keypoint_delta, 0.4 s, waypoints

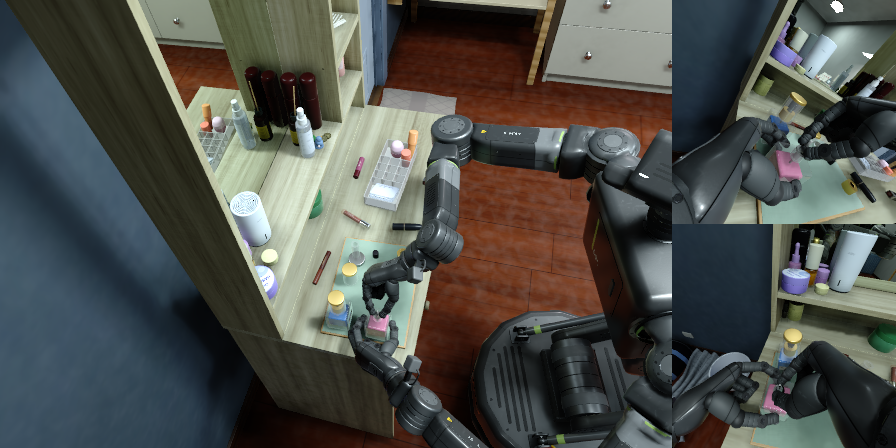R -6 1052 489, -14 87 -46, -93 5 37, 1, tips 15 34 124, 16 56 126, 6 44 66, -10 42 59, -22 40 53. L -7 1099 479, 16 34 93, 99 0 -17, 48, tips 16 -15 125, 24 -78 125, 6 -78 125, -10 -42 56, -22 -41 51. Base. Camera 1154, -7 82 56, 100 9 0

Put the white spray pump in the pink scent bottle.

R500499499504500499496501503t500498500i500502500m500500500r500500500l500500500 L500500500485500502515500497t501488499i499506500m500506499r500501500l501501500 B500500500
